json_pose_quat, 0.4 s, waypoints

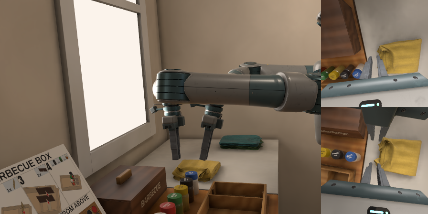R 487 272 886, 17 21 -96, 41 -90 -13, 18. L 584 325 887, -9 7 -99, 40 -91 -10, 17. Base. Camera -270 1264 1258, 69 -71 -13, -72 -69 -8
{"right": {"position": [0.487, 0.272, 0.886], "rotation": [0.087, -0.970, -0.202, -0.104], "gripper": 0.018}, "left": {"position": [0.584, 0.325, 0.887], "rotation": [0.043, -0.977, -0.206, 0.036], "gripper": 0.017}, "base": [0.000, 0.000, 0.000]}

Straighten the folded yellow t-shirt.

{"right": {"position": [0.509, 0.236, 0.882], "rotation": [0.061, -0.971, -0.205, -0.104], "gripper": 0.008}, "left": {"position": [0.600, 0.282, 0.882], "rotation": [0.028, -0.977, -0.206, 0.036], "gripper": 0.008}}
